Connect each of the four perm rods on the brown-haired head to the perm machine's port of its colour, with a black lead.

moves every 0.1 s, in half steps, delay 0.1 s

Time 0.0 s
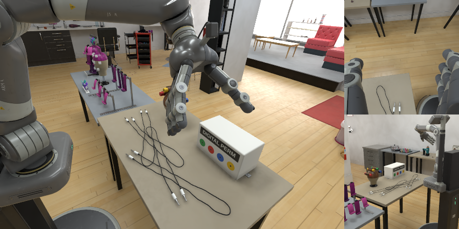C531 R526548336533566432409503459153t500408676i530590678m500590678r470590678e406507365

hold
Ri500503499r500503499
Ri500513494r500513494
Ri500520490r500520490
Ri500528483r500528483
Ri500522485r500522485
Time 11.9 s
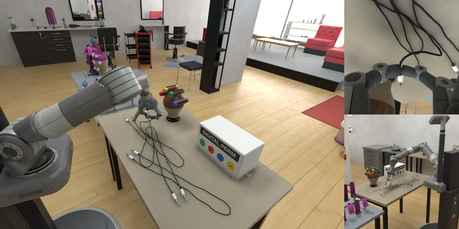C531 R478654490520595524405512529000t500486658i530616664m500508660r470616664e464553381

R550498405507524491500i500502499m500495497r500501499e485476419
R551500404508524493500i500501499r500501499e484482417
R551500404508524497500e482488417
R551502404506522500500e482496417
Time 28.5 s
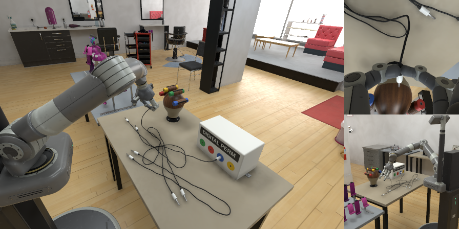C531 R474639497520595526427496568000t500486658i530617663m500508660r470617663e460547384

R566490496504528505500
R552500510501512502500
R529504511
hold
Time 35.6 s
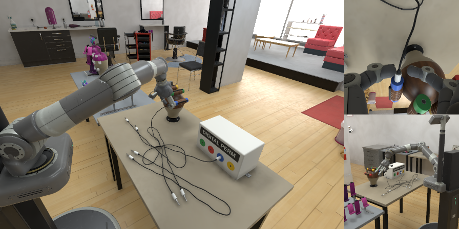C531 R499635502519595526439491579020t500478657i530622659m500520660r470622660e463554389

hold
Rt500501500
hold
Rr500504496
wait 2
Rr500503497
R502500499
hold
Rr500503497
hold
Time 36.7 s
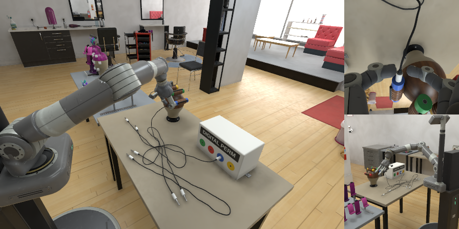C531 R500635501519595525439491579018t500478658i530623658m500520660r470621660e463554389

hold
R490482491
R477464476500498500500r500503497
R459458455496486495500e486462452
R449466439494472489500e482460436
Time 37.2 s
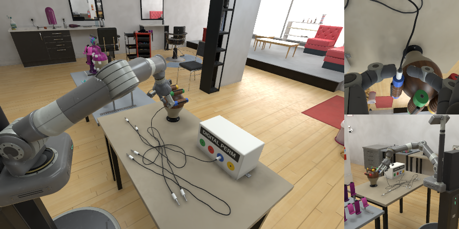C531 R496630498519595526437492578018t500478658i530623658m500520660r470620661e462550386

R449486431492462484500r500503497e479460427
R451502426491456480500
R458512428490454476500r500503497
R463518430490456476500r500503497
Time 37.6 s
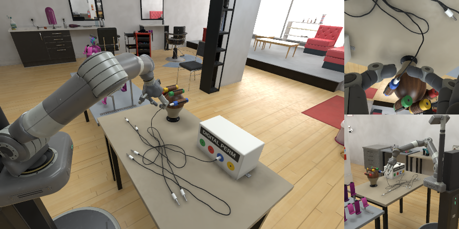C531 R487628485524593526420504560018t500478658i530623658m500520660r470619662e457541371

R465524434488456479500r500503497
R468526437485454482500r500503497e480486450
R470526438483454487500e486496454
R473528440481454494500r500505496e489500455
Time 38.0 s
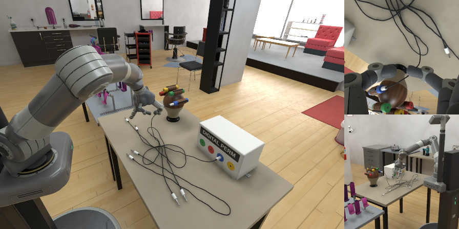C531 R478633468531591528406525523018t500478658i530623658m500520660r470616665e451536358

R473528441481454500500r500506495e494508458
R474526443479454507500e503516459
R475526445479454514500r500505496e510524463
R475526447481456517500r500505496e514528466
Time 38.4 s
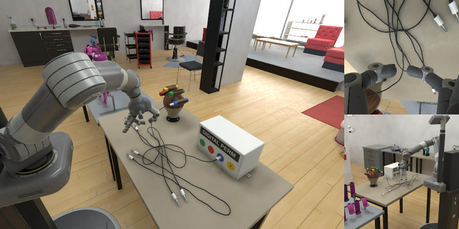C531 R472639455520595523404524484018t500478658i530623658m500520660r470619662e450537348

R477528446484456520500r500505496
R477528445484456522500r500503497
R476530443487456524500
R471532440490458525500
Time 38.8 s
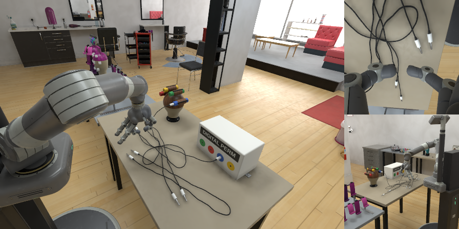C531 R466645443499599515413507450018t500478658i530623658m500520660r470623658e453544340

R470536436493460522500
R470536436496462518500
R475530445498476511500e499522466
R480522460e492512471
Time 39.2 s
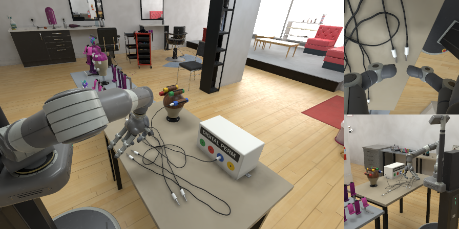C531 R459653429481598508431493428018t500478658i530623658m500520660r470624657e454551333

R488512479e493504486
hold
hold
hold
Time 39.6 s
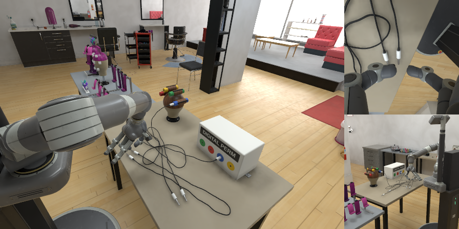C531 R457655425481598508432492427018t500478658i530623658m500520660r470624657e453552329

R500500500
R500512500
R500532500499502498500
R500550500501506497500
